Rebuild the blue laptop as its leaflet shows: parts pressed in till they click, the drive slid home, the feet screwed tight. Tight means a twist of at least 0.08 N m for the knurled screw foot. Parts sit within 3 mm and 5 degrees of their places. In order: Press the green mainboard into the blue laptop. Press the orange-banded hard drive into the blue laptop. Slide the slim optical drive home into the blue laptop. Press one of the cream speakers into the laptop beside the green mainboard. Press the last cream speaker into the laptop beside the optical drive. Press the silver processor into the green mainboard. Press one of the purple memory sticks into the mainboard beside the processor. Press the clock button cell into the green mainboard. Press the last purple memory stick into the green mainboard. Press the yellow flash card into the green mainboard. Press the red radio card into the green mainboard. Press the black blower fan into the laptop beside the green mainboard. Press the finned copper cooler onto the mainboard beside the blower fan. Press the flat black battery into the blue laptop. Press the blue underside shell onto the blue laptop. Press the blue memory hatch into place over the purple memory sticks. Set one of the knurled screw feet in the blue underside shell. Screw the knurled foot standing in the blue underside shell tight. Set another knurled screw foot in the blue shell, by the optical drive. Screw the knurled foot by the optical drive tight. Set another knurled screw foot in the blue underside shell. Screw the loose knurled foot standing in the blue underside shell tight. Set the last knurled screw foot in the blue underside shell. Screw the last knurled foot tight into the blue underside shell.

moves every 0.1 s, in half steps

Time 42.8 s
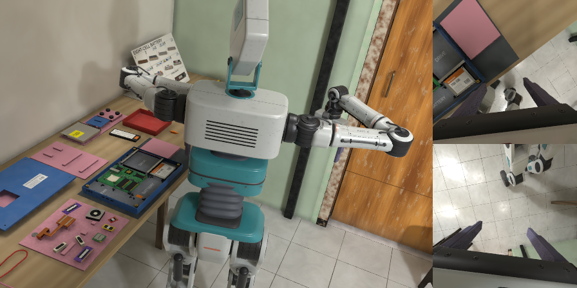C530 R633728646500600500427500568128e672671582 L508751663500600500581500559105e434679672

L484500506500504500500
L466500511500508500524
L443500520500514500500
L422500526500518500500
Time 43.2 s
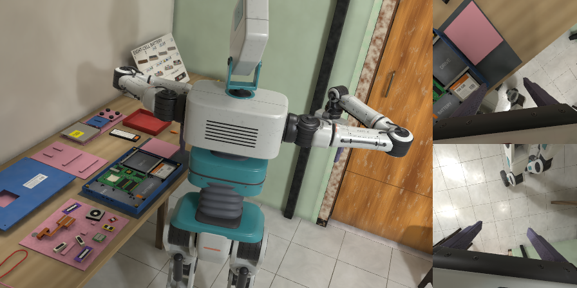C530 R633728646500600500427500568128e672671582 L501751666500600500584500554105e426678667

L402500533500522500500
L388500538500526500500
L381500540500528500500
L377500539501528502500
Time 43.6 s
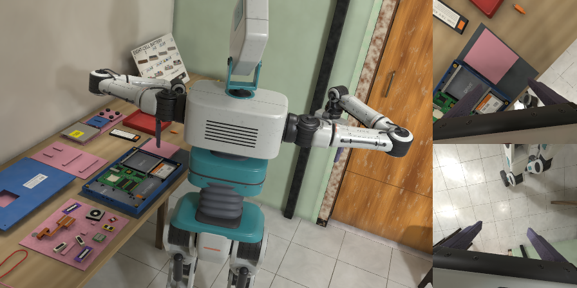C530 R633728646500600500427499568128e672671582 L478751674501600500593499538128e408675645

L377500541501528502500
L379500541499530502500
L379500541499530502500
L379500541502530501500
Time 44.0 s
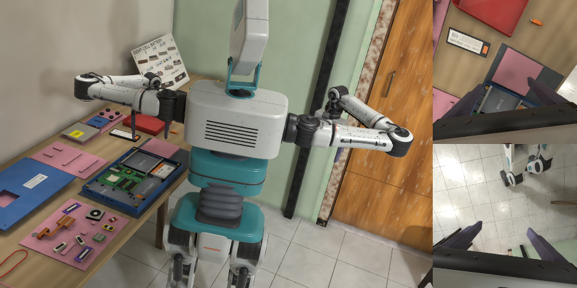C530 R633728646500600500427499568128e672671582 L451751683501600499599499517128e401673628

L377500541502528501500
L377500541501528502500
L378500543501530502500
L378500543501530502500
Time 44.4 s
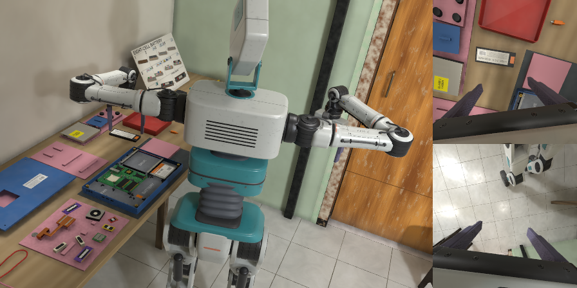C530 R633728646500600500427500568128e672671582 L424751692501600500600499495128e399672622

L379500541501528502500
L379500541501528502500
L383500543501530502500
L388502540501528502500
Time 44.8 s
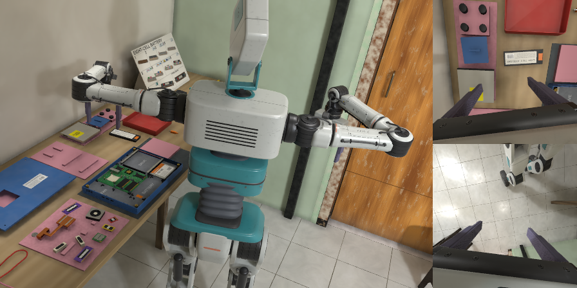C530 R633728646500600500427500568128e672671582 L397751701501600500596499474128e400673626

Re499500502 L401508537501524502500e515504552
L417514531501520502500
L441524525501514502500
L465538515499510502500
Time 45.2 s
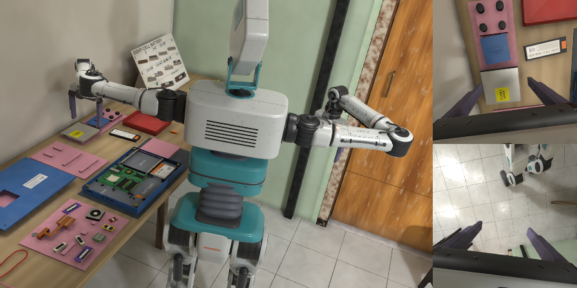C530 R633728646500600500427500568128e672671582 L379754707502600500592499460128e404674637

L485536508
L497528503
L499514502501500502500
hold
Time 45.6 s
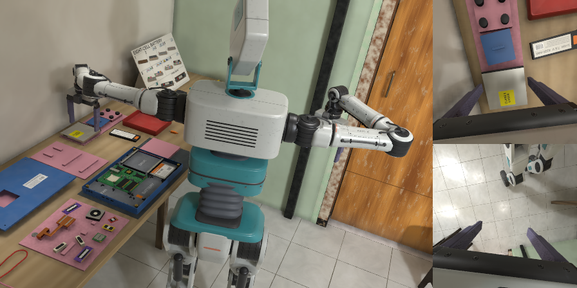C530 R633728646500600500427500568128e672671582 L376760708501600500591499458128e406676641

hold
L502500501
hold
hold
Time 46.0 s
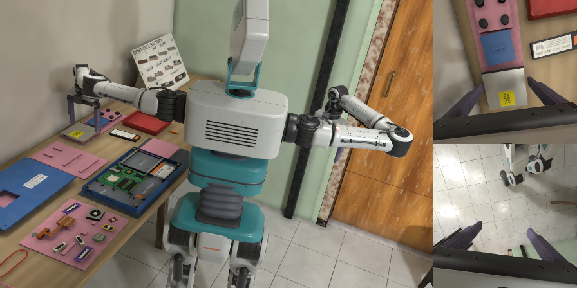C530 R633728646500600500427500568128e672671582 L377760708500600500591500458128e405676640

hold
L500506500
L499512502499498502500
L499516502
L500518500
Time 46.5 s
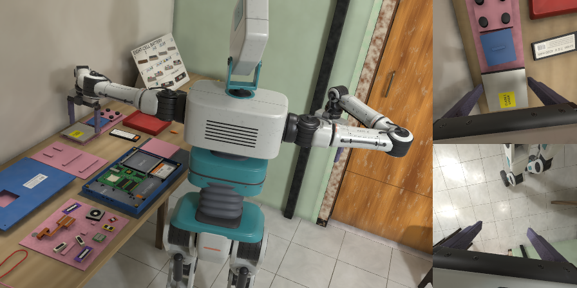C530 R633728646500600500427500568128e672671582 L377762708500600500591500459128e406677641

L500516500
L500512500
L500508500
L500504500
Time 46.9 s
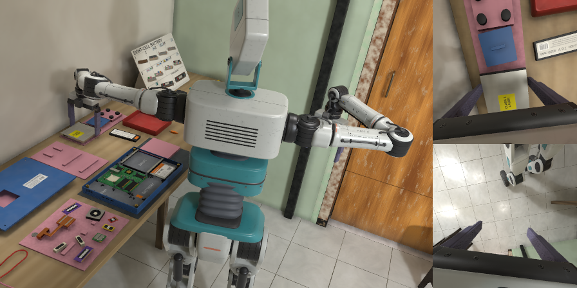C530 R633728646500600500427500568128e672671582 L377765708500600500591500459128e406678642

hold
hold
L500500500500500500486
hold
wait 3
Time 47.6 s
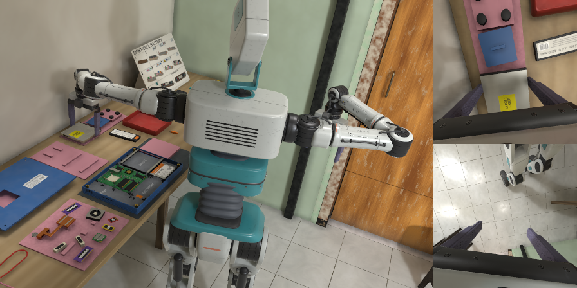C530 R633728646500600500427500568128e672671582 L377765708500600500591500459126e406678642

hold
L500498500
L500484500
L502468499
L515452498
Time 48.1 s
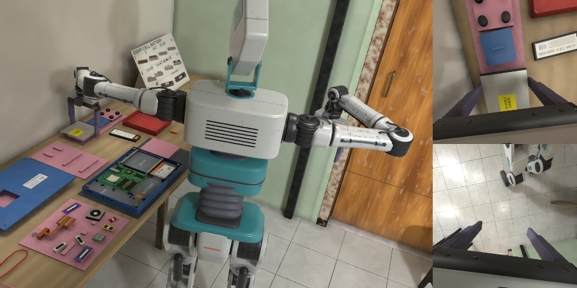C530 R633728646500600500427500568128e672671582 L377762708500600500591500459126e405677641

L533446494
L566460487
L598480481
L616492478
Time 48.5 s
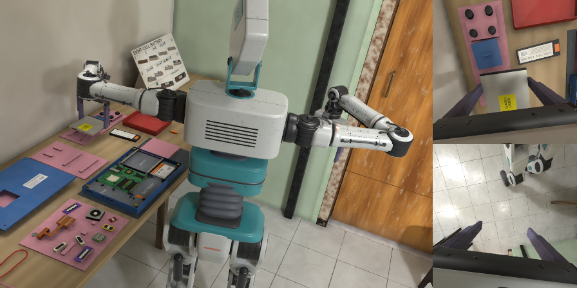C530 R633728646500600500427500568128e672671582 L390753706499600501591501459126e402674632

L620498477
L620500477
L620502477
L620502477
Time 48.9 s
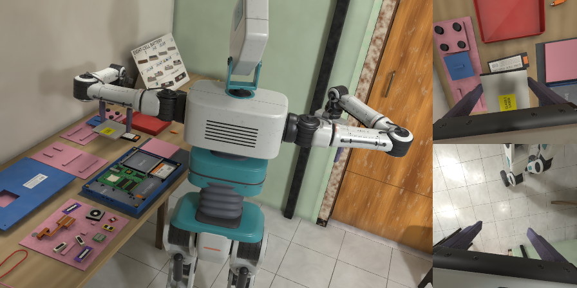C530 R633728646500600500427500568128e672671582 L416753700499600501591502459126e401673628

L620500477499502496500
L620500477
L620500477499500498500
L616500478e515502545
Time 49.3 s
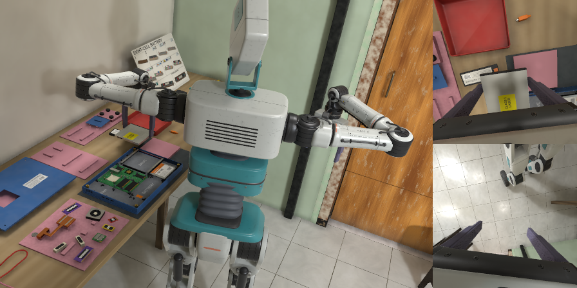C530 R633728646500600500427500568128e672671582 L442753695500600501591501458126e402674633

L607502480e517498550
L594506484
L576514486
L553526488
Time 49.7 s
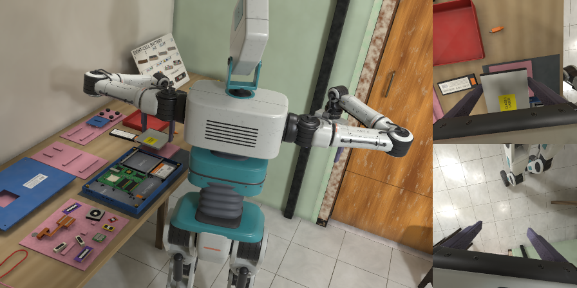C530 R633728646500600500427500568128e672671582 L463755692500600500591500458126e407675643

L531534492
L513532497
L504524499
hold
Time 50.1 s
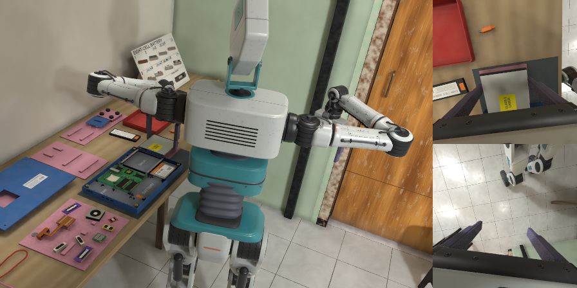C530 R633728646500600500427500568128e672671582 L467761690500600500591500458126e409677646

L500502500
hold
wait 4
L500504500
L499508502498498501500
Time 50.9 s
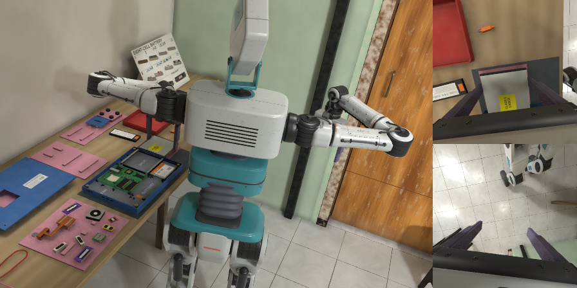C530 R633728646500600500427500568128e672671582 L467763691500600500591500458126e409677646

L499510502
L500510500500500500500
L501508498
L499506496
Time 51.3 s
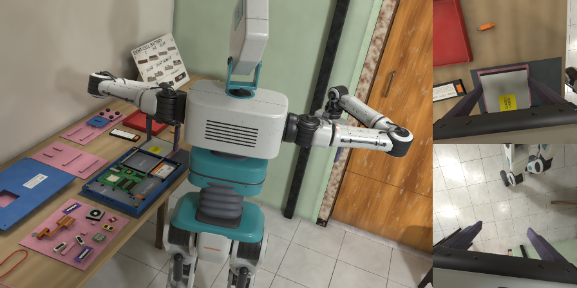C530 R633728646500600500427500568128e672671582 L467765691500600500591500459126e409678647

L496504493
L495502488
L492500483
L491500481
